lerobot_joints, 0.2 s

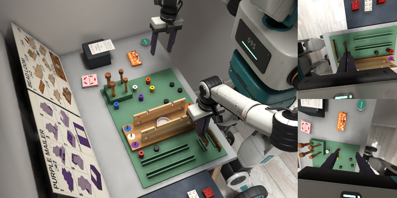R joints 113 77 -106 132 -88 86 -39, 363 -302 155, 15 2 -99, -99 -6 -15, 70. L joints 115 32 -119 122 -80 67 -3, 356 118 100, 0 0 -100, 100 7 0, 5. Torso joints 324. Base. Camera 758 681 1114, -20 -60 -78, -95 32 0
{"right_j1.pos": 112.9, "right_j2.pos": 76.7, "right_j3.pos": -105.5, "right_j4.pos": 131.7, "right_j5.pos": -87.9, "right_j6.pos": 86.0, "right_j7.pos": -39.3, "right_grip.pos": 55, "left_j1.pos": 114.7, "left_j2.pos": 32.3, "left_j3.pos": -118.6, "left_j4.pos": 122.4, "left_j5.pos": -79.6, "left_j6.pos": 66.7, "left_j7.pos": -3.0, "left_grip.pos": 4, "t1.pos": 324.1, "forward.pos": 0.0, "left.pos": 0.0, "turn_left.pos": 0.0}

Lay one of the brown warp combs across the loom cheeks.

{"right_j1.pos": 113.0, "right_j2.pos": 76.7, "right_j3.pos": -105.5, "right_j4.pos": 131.6, "right_j5.pos": -87.7, "right_j6.pos": 86.1, "right_j7.pos": -39.4, "right_grip.pos": 55, "left_j1.pos": 116.8, "left_j2.pos": 28.0, "left_j3.pos": -114.0, "left_j4.pos": 113.1, "left_j5.pos": -71.6, "left_j6.pos": 71.7, "left_j7.pos": -8.7, "left_grip.pos": 0, "t1.pos": 323.0, "forward.pos": 0.0, "left.pos": 0.0, "turn_left.pos": 0.0}
